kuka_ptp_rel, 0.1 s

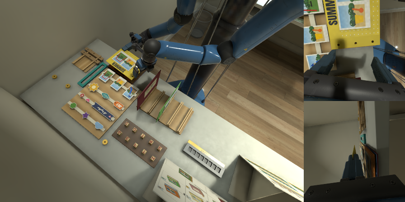R joints 88 -12 59 -87 87 -47, 307 -387 53, 100 -4 1, 1 -6 -100, 1. L joints -49 14 81 12 -85 129, 361 -173 88, -4 -26 -97, -99 16 0, 94. Torso joints 796. Base. Camera 759 201 788, -38 -26 -89, -69 72 8

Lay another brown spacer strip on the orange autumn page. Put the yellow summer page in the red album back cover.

R: PTP_REL {A1 0.00, A2 0.26, A3 -0.75, A4 0.02, A5 0.03, A6 -0.50}
R: GRIP(0.0)
